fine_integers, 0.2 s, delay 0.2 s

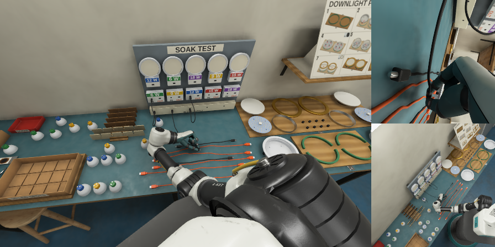R 355 -339 28, -76 -33 -56, 40 -92 0, 0, tips 11 37 124, 17 57 126, 7 44 64, -10 41 57, -21 40 52. Base. Head -36 50. Camera 55 -49 717, 52 -38 -77, -59 -81 0
35502,-33854,2785,25662,5351,-13637,0,1129,3669,12444,1687,5692,12637,665,4404,6411,-953,4081,5739,-2126,4018,5182,0,0,0,-6288,8680

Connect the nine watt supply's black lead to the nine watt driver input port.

39050,-36037,9179,24463,8681,-13173,26,1606,4636,12148,1771,4592,12229,665,4504,6211,-1016,4336,5590,-2153,4179,5136,21,-12,0,-6291,8680
